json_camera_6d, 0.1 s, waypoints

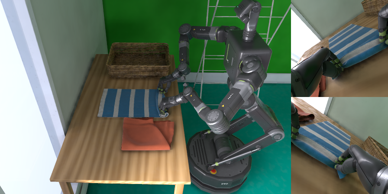R 118 -37 1742, -23 85 48, -97 -17 -16, 1, tips 15 34 126, 21 51 126, 4 51 126, -13 48 122, -27 49 110. L 120 78 1598, -23 66 72, 97 22 11, 1, tips 12 -37 124, 17 -53 125, 3 -53 126, -12 -48 122, -28 -49 110. Base. Camera 1080, 0 -78 -62
{"right": {"position": [0.118, -0.037, 1.742], "rotation": [0.053, 0.506, -0.861, -0.972, -0.171, -0.161], "gripper": 0.001, "thumb": [0.015, 0.034, 0.126], "index": [0.021, 0.051, 0.126], "middle": [0.004, 0.051, 0.126], "ring": [-0.013, 0.048, 0.122], "little": [-0.027, 0.049, 0.110]}, "left": {"position": [0.120, 0.078, 1.598], "rotation": [0.084, -0.722, 0.687, 0.970, 0.217, 0.110], "gripper": 0.001, "thumb": [0.012, -0.037, 0.124], "index": [0.017, -0.053, 0.125], "middle": [0.003, -0.053, 0.126], "ring": [-0.012, -0.048, 0.122], "little": [-0.028, -0.049, 0.110]}, "base": [0.000, 0.000, 0.000]}

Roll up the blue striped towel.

{"right": {"position": [0.116, -0.041, 1.739], "rotation": [0.045, 0.504, -0.862, -0.984, -0.125, -0.125], "gripper": 0.000, "thumb": [0.020, 0.075, 0.108], "index": [0.019, 0.031, 0.117], "middle": [0.005, 0.042, 0.121], "ring": [-0.013, 0.047, 0.122], "little": [-0.027, 0.049, 0.110]}, "left": {"position": [0.118, 0.073, 1.595], "rotation": [0.084, -0.720, 0.689, 0.982, 0.176, 0.063], "gripper": 0.000, "thumb": [0.019, -0.070, 0.108], "index": [0.020, -0.036, 0.117], "middle": [0.005, -0.042, 0.120], "ring": [-0.012, -0.048, 0.122], "little": [-0.028, -0.049, 0.110]}, "base": [0.000, 0.000, 0.000]}
